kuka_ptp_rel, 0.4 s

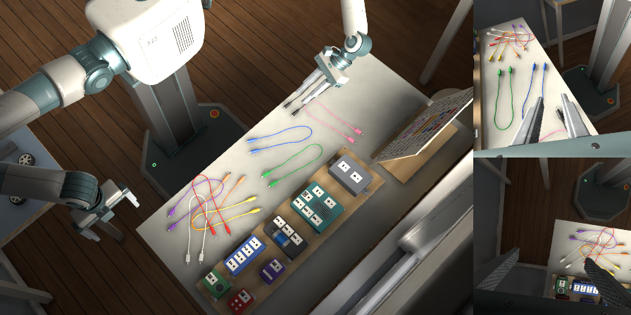R joints -5 108 9 129 -73 81 -140, 394 -454 354, 0 0 -100, 0 100 0, 128. L joints 47 73 -70 111 119 -64 92, 406 288 134, -23 -68 -70, -95 32 0, 34. Torso joints 804. Base. Camera 937 -375 1589, -33 21 -92, 68 73 -7

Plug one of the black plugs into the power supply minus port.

R: PTP_REL {A1 -0.37, A2 0.15, A3 0.17, A4 -0.15, A5 0.04, A6 -0.17, A7 -0.08}
L: PTP_REL {A1 -13.77, A2 4.19, A3 -1.30, A4 -6.33, A5 16.35, A6 9.77, A7 -20.24}
